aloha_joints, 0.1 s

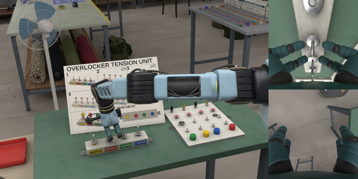R joints -2 119 18 122 -57 87 127, 361 -307 279, 0 0 -100, 0 100 0, 112, tips 19 -66 131, 19 66 131, -19 66 131, -19 -66 131. L joints 58 99 -83 74 -70 69 -14, 303 640 40, 3 -12 -99, 96 29 -1, 30, tips 19 24 109, 19 -23 109, -19 -19 109, -19 19 109. Torso joints 721. Base. Camera -801 492 770, 90 5 -42, 3 -100 -5
[1.004, 1.735, -1.452, 1.291, -1.218, 1.208, -0.241, 0.27, 0.019, 0.024, 0.109, 0.019, -0.023, 0.109, -0.019, -0.019, 0.109, -0.019, 0.019, 0.109, -0.029, 2.080, 0.322, 2.135, -0.992, 1.520, 2.212, 1.00, 0.019, -0.066, 0.131, 0.019, 0.066, 0.131, -0.019, 0.066, 0.131, -0.019, -0.066, 0.131, 0.721, 0.000, 0.000, 0.000]

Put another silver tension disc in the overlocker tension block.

[1.005, 1.735, -1.452, 1.292, -1.218, 1.208, -0.241, 0.30, 0.019, 0.025, 0.109, 0.019, -0.025, 0.110, -0.019, -0.025, 0.109, -0.019, 0.025, 0.109, -0.029, 2.080, 0.322, 2.135, -0.993, 1.520, 2.212, 1.00, 0.019, -0.066, 0.131, 0.019, 0.066, 0.131, -0.019, 0.066, 0.131, -0.019, -0.066, 0.131, 0.721, 0.000, 0.000, 0.000]
